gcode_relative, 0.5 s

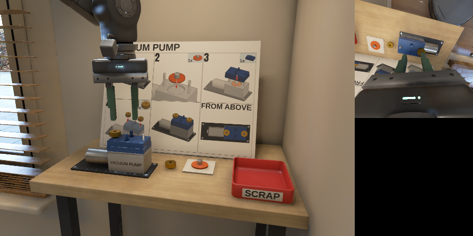R 552 -61 131, 0 0 -100, -81 59 0, 36. Camera 275 -573 273, 62 74 -26, 76 -64 0

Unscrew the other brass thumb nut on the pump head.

G91 G1 X-15.0 Y13.4 Z-34.5 A-0.1 B0.2 C-15.8 S36.3
